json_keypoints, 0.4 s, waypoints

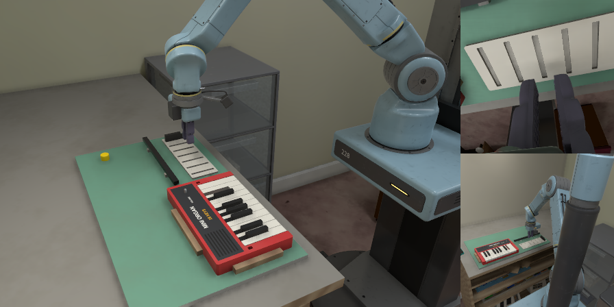R 566 -173 78, 0 -1 -100, 1 -100 1, 14. Base. Camera 855 626 514, -39 -78 -49, -90 44 0
{"arm": {"points": [565.5, -171.8, 198.0, 565.3, -156.2, 77.8, 565.8, -190.2, 78.2]}, "base": [0.0, 0.0, 0.000]}

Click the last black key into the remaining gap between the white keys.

{"arm": {"points": [564.3, -277.0, 189.9, 564.5, -260.5, 69.8, 565.0, -294.6, 69.9]}, "base": [0.0, 0.1, 0.000]}
